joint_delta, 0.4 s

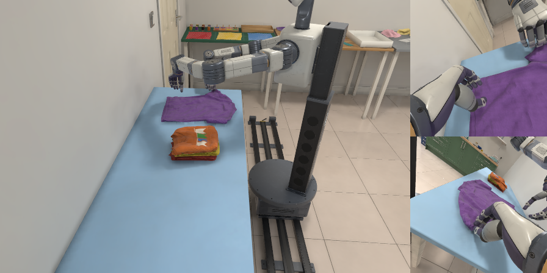R joints 66 12 -76 52 119 -83 -87, 533 17 30, -21 16 -96, -49 84 24, 0, tips 15 43 122, 20 57 125, 4 54 124, -12 52 121, -27 53 109. L joints 83 54 -93 84 99 -46 -13, 627 259 102, -6 -5 -100, -77 63 1, 32, tips 15 -24 124, 21 -70 125, 4 -72 125, -12 -72 122, -28 -74 109. Torso joints 653. Base. Camera -302 1575 816, 42 -72 -55, -86 -50 1

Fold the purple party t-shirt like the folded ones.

R500500500500500500500500t501508497i500492497m500500499r500500500l500501500 L471383525301606452293499t500500500i500501500m500502500r500501500l500501500 B500500500
